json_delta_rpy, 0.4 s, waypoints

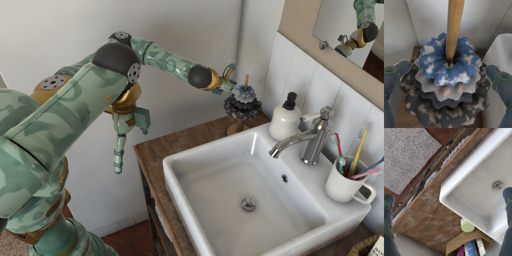R 299 52 392, 0 0 -100, 0 100 0, 83, tips 0 -50 96, 0 49 97. L 387 547 193, 58 62 -53, 73 -69 0, 60, tips 0 36 97, 0 -35 97. Camera 536 -264 817, -26 66 -70, 93 36 0

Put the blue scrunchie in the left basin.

{"right": {"position": {"x": -0.3, "y": -0.1, "z": 0.1}, "rotation": {"roll": 0.1, "pitch": -0.1, "yaw": 0.0}}, "left": {"position": {"x": 9.7, "y": 11.2, "z": -9.1}, "grip": 0.76, "thumb": {"thumb_x": 0.0, "thumb_y": 1.7, "thumb_z": -0.9}, "index": {"index_x": 0.0, "index_y": -1.6, "index_z": -0.9}}}
